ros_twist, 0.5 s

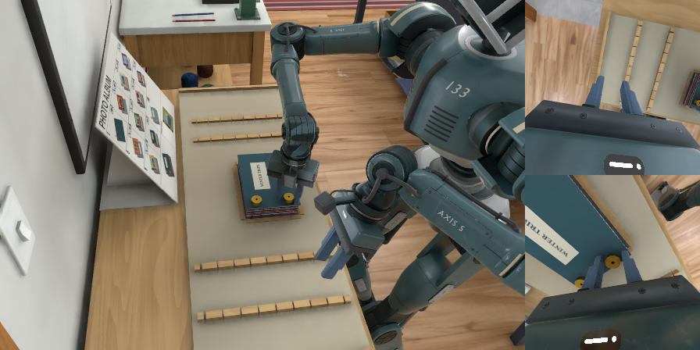R 404 -31 62, 1 -1 -100, -84 54 -1, 33. L 447 283 235, 39 9 -92, -9 -99 -13, 30. Base. Camera 698 691 884, -21 -69 -70, -97 25 5

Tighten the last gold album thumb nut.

right_twist: {linear: {x: 0.001, y: 0.000, z: 0.000}, angular: {x: 0.00, y: 0.00, z: -0.10}}
right_gripper: {position: 0.000}
left_twist: {linear: {x: 0.000, y: 0.000, z: 0.000}, angular: {x: 0.00, y: 0.00, z: 0.00}}
left_gripper: {position: 0.030}
cmd_vel: {linear: {x: 0.000, y: 0.000}, angular: {z: 0.000}}
